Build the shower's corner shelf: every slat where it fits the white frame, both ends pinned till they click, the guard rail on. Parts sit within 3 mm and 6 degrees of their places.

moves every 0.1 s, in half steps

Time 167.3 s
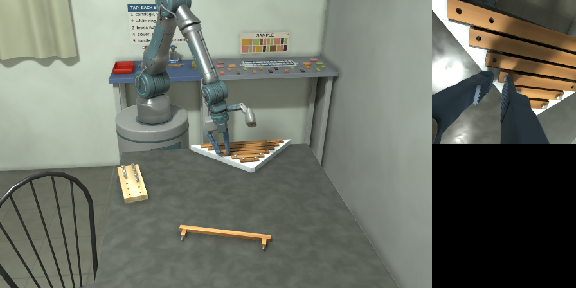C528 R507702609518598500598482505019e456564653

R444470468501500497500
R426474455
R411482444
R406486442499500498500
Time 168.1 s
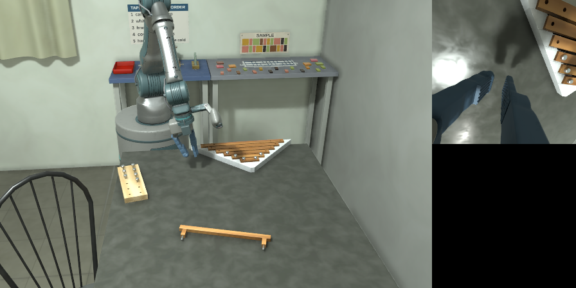C528 R474695589521598500598479505019e439562649

R401500440
R402504439499500498500
R402506439
R402506439500500500500
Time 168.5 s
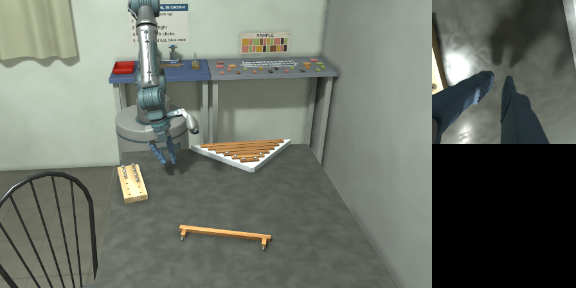C528 R457696578523597500597477505019e431564641

R402508439500500500500
R405508440499500498500
R413508447
R427504456
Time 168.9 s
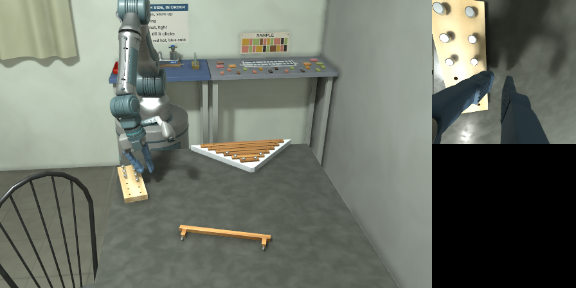C528 R435698565525597500597475505019e423569633

R449502470500500500500
R468500480
R486500494
R495498498
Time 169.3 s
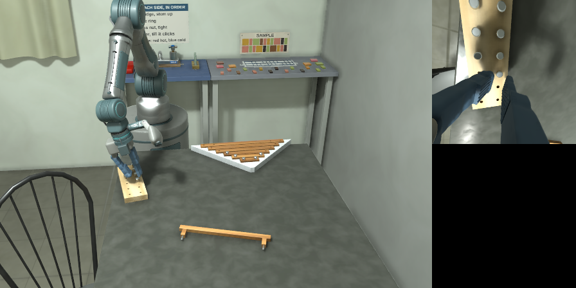C528 R428699560525597501597475505019e419572629

hold
hold
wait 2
R504496504
hold
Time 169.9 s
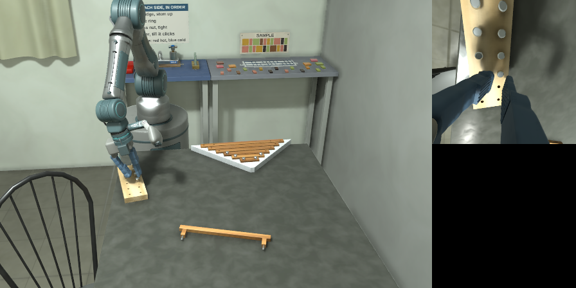C528 R427699560525597501597475505019e419572629

hold
hold
R501506502
R504518503
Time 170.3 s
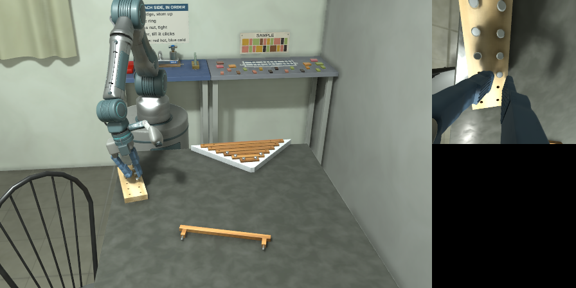C528 R428700560525597501597475505019e419572629

R506530504
R506536504
R501530502
R499518503
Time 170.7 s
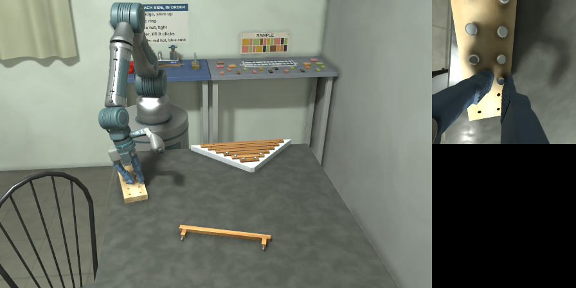C528 R428706560525597501597475505019e419575625

hold
hold
R501498502
R501498502500500500481
hold
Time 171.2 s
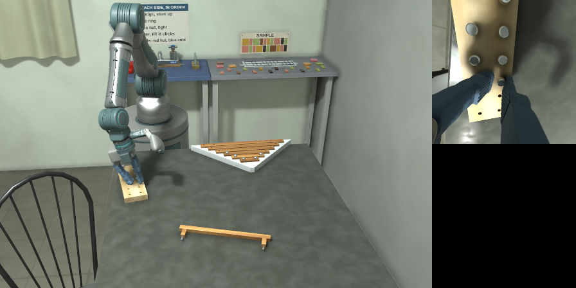C528 R428707560525597501597475505019e419575625

hold
hold
R501498502
hold
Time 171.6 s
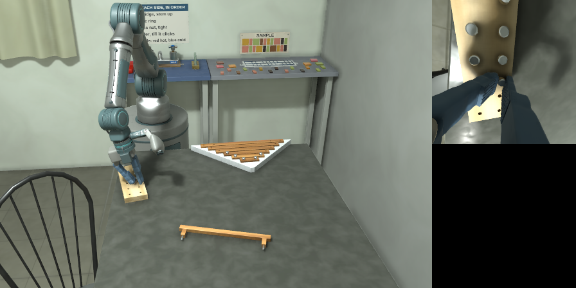C528 R428707560525597501597475505011e419575625

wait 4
R501492502
R501482502
R501468502
R504458503
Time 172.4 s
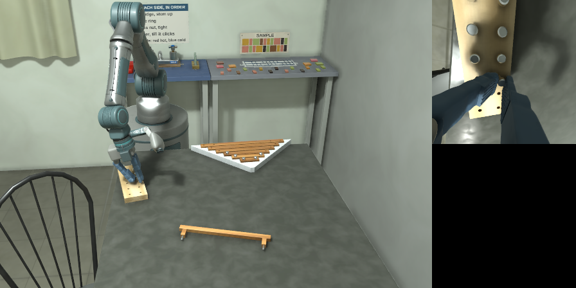C528 R428704560525597501597475505011e419574626

R516452510
R531454518500502500500
R557464529500504500500
R577476537500506500500
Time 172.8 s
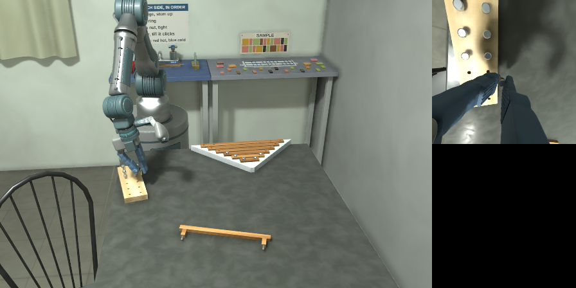C528 R434696563525597500597475504011e422569633

R597484545501506502500
R604488551500506500500
R609492552500506500500
R608492551500506500500
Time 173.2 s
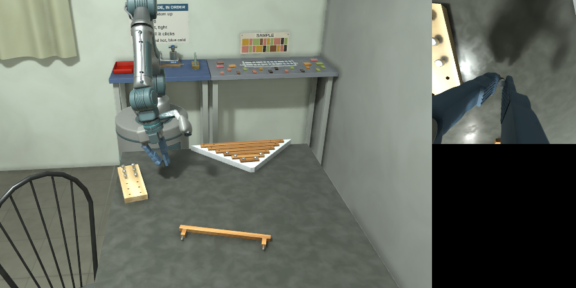C528 R455694572524597499597476500011e431565641

R608492551500506500500
R608492551500506500500
R607492553499506498500
R608492551499506498500
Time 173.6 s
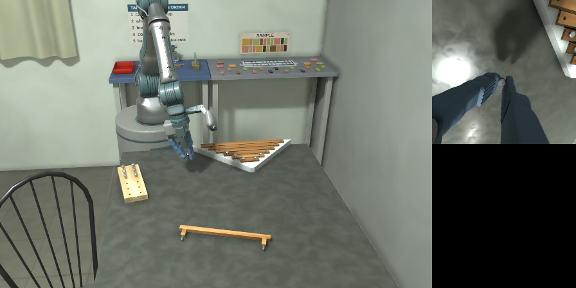C528 R476693582522597498597478495011e439563647

R608494551500508500500
R608498551502508499500
R608502551502506499500
R607504552500506500500
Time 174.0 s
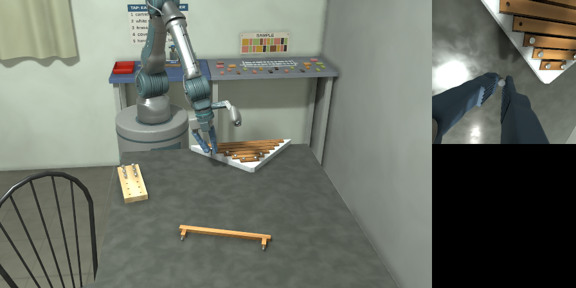C528 R498693592522598497597478490011e448563651

R607504549500506500500
R608504551499506498500
R607506549501506497500
R608506551502506499500
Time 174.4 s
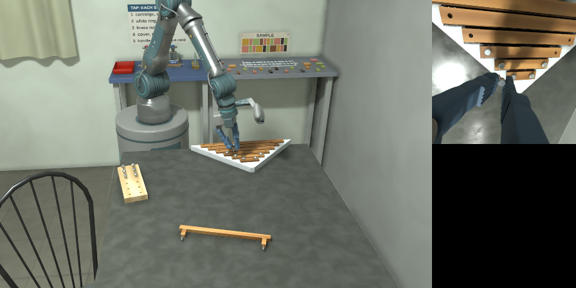C528 R520694602521598496597478486011e458565653

R607506549502506499500
R606504550500506500500
R596504544499506498500
R582504539500506500500
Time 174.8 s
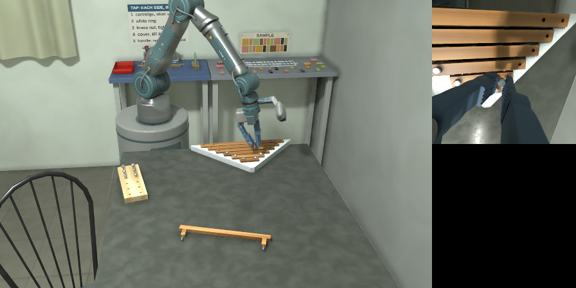C528 R539695610520598496596479482011e470569655

R556502528
R536500518
R515498508
hold
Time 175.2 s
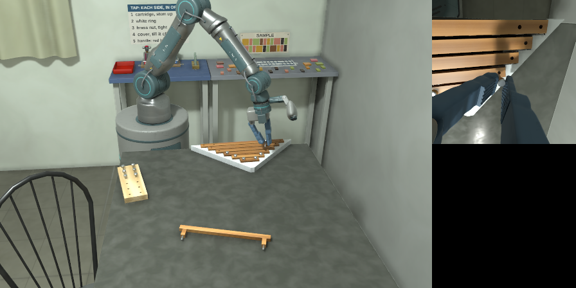C528 R550696615520598495596480480011e475572656

hold
hold
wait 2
R495496498
hold
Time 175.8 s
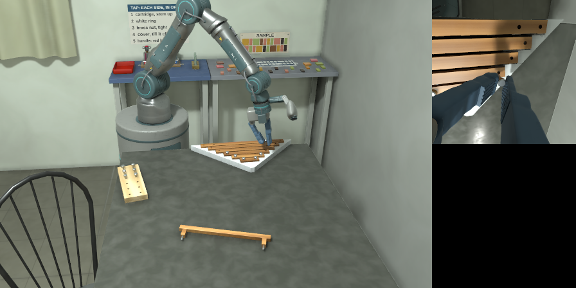C528 R550696615520598495596479480011e475572656

hold
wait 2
R498502501501502497500
R500506500500502496500
R499510498499500494500
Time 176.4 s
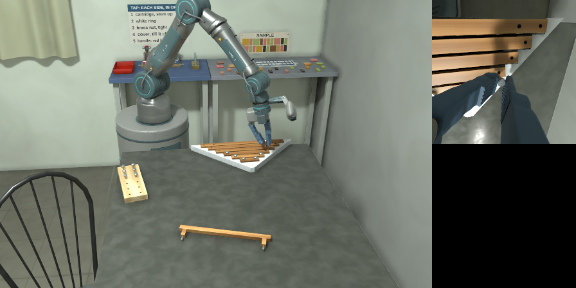C528 R550697615522598495595478479011e475572656

R500510500499500494500
R500510500499500494500
R500508500499500494500
R499508498
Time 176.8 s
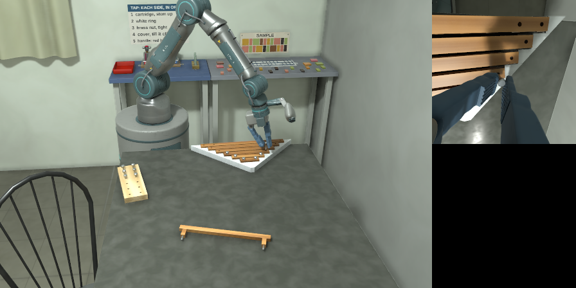C528 R551699615525597495595475480011e475572655

R498508501
R498510501
R496510502
R496508502
